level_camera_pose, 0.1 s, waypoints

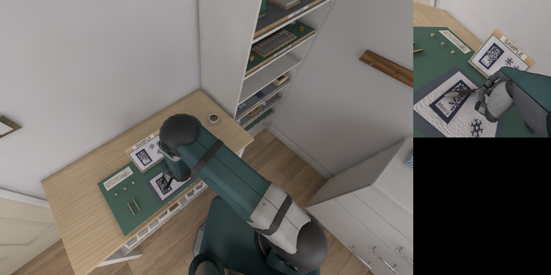R -204 908 301, -7 99 -8, -69 1 73, 0, tips 17 39 106, 20 53 107, 6 43 68. Base. Camera 971, 0 86 50, 100 0 0
R449727325493599492431501573000t500500500i500500500m500500500 B500500500

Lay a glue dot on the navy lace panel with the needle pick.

R448728326497600498425499566012t500487501i498515501m500500506
